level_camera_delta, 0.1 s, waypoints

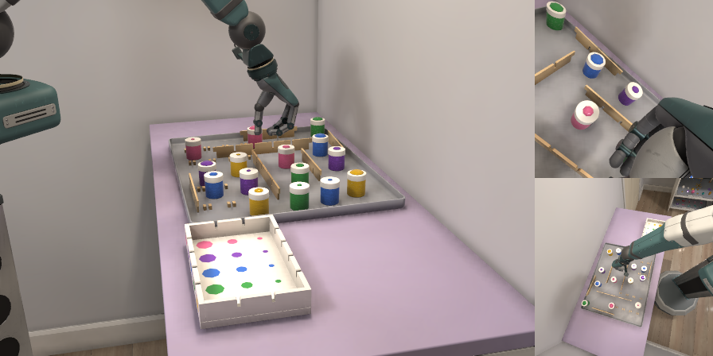R 1 388 1268, -28 96 -2, 94 28 19, 11, tips 15 18 125, 20 44 118, 4 44 116. Base. Camera 504, -1 37 93, 100 2 0

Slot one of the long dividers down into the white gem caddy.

R500522500500500500501t500500500i500500500m500501500 B500500500
